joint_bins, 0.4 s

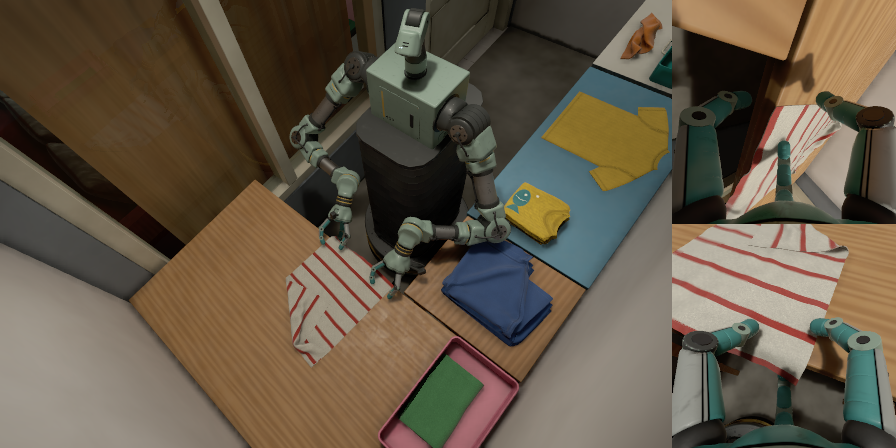R joints 43 27 -87 114 11 -81 -140, 500 -7 788, 79 31 -53, 7 -90 -42, 66, tips 0 -40 146, 36 21 146, -36 21 146. L joints 12 36 -33 121 32 -92 -55, 504 254 784, 71 7 -70, 41 78 48, 81, tips 0 49 146, 42 -24 147, -41 -24 146. Torso joints 362. Base. Camera 809 612 2204, -23 -42 -88, -68 72 -16

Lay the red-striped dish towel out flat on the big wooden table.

129 129 130 137 134 119 127 99 128 132 128 124 126 128 129 127 128 128 128 128 128 128 129 128 145 128 128 128 128 128 128 128 128 128 128 128 128 128
